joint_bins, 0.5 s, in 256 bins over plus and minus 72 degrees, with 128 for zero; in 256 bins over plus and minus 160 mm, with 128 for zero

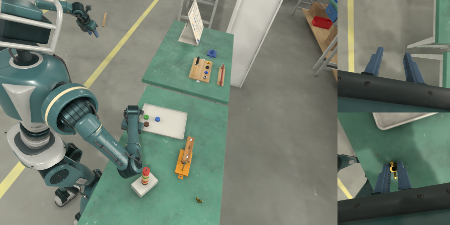R joints 17 40 -45 112 -140 94 20, 348 -202 14, 0 0 -100, 48 -88 0, 15. L joints -50 121 43 97 -95 58 54, 558 397 308, 47 14 -87, 29 -96 0, 41. Torso joints 434. Base. Camera -183 -763 1045, 58 38 -72, 66 -74 14

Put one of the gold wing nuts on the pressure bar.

131 130 131 133 132 134 130 1 128 128 128 128 128 128 128 94 128 128 128 128
